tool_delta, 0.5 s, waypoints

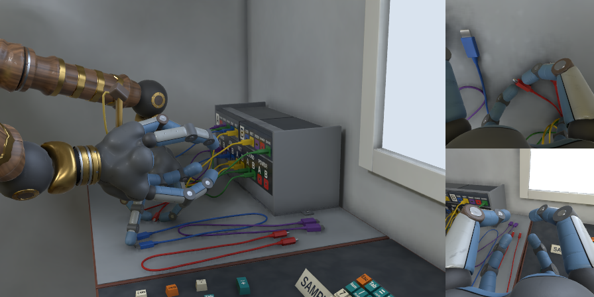R -43 197 773, 85 9 52, 32 70 -64, 55, tips 0 -37 179, 37 0 179, 0 37 179, -37 0 179. L -165 409 1015, 0 100 0, -98 0 21, 17, tips 0 19 162, 146 0 157, 0 -18 163, -147 0 157. Base. Camera 1209, -1 23 97, 100 3 0

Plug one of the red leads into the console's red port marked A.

R500500500500500500501t500500500i500500500m500500500r501500500 L501500504500500500483t500496499i500500500m500506498r501500501 B500500500
